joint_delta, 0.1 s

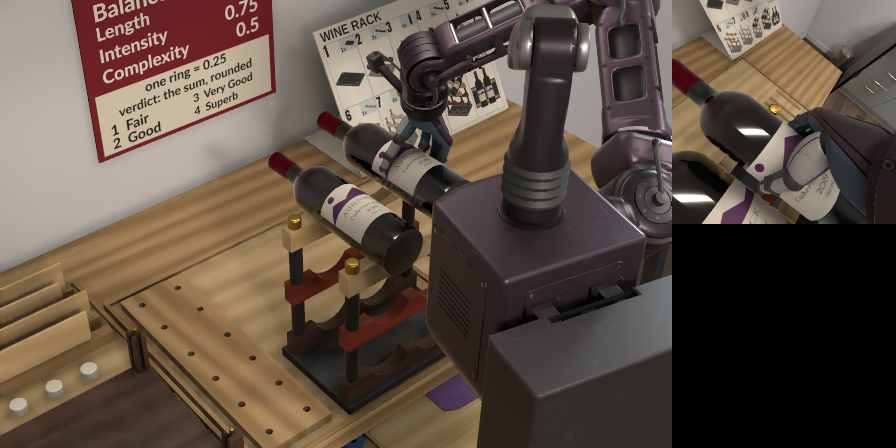R joints 125 29 -126 114 -82 68 -28, 470 -75 334, 4 46 -89, 31 -85 -43, 67, tips 13 0 105, 17 80 105, 3 80 105, -11 79 102, -23 77 91. Torso joints 825. Base. Camera -666 543 1209, 72 -33 -61, -41 -91 -1

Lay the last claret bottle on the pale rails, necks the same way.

R479502501509475495519485t499538494i500478500m501488499r501494500l500497501 B500500500
